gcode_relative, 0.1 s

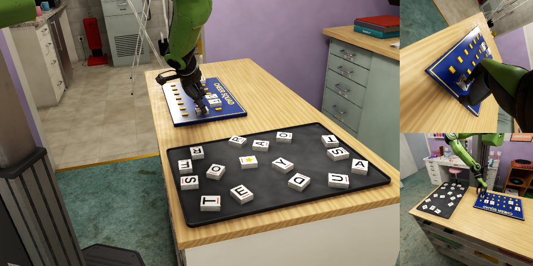R 297 -423 928, 6 -42 -91, 87 47 -16, 21, tips 16 22 124, 14 72 125, 7 43 74, -10 40 66. Base. Camera -591 -707 1344, 83 28 -48, 28 -96 -7

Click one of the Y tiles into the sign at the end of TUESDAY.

G91 G1 X2.6 Y2.5 Z7.9 A-1.4 B0.3 C-0.9 S20.3
